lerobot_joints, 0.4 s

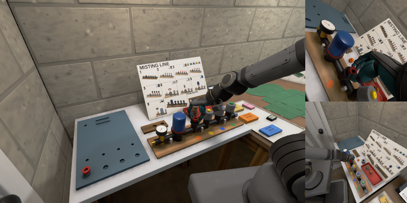R joints -68 -17 -61 141 18 16 -49, 384 93 916, 1 0 -100, 79 61 1, 20, tips 12 23 105, 20 55 105, 5 55 105. Torso joints 505. Camera -81 320 1283, 86 -8 -50, -11 -99 -3
{"j1.pos": -68.0, "j2.pos": -17.0, "j3.pos": -60.7, "j4.pos": 140.7, "j5.pos": 17.5, "j6.pos": 16.5, "j7.pos": -49.1, "grip.pos": 24, "thumb_x.pos": 12.4, "thumb_y.pos": 22.6, "thumb_z.pos": 104.8, "index_x.pos": 19.9, "index_y.pos": 55.0, "index_z.pos": 105.4, "middle_x.pos": 5.4, "middle_y.pos": 54.8, "middle_z.pos": 104.7, "t1.pos": 504.7}

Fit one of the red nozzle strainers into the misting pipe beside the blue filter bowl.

{"j1.pos": -68.4, "j2.pos": -16.9, "j3.pos": -61.1, "j4.pos": 140.9, "j5.pos": 17.7, "j6.pos": 16.4, "j7.pos": -49.3, "grip.pos": 39, "thumb_x.pos": 12.4, "thumb_y.pos": 15.9, "thumb_z.pos": 104.7, "index_x.pos": 20.0, "index_y.pos": 62.4, "index_z.pos": 105.4, "middle_x.pos": 5.4, "middle_y.pos": 63.1, "middle_z.pos": 105.4, "t1.pos": 504.4}
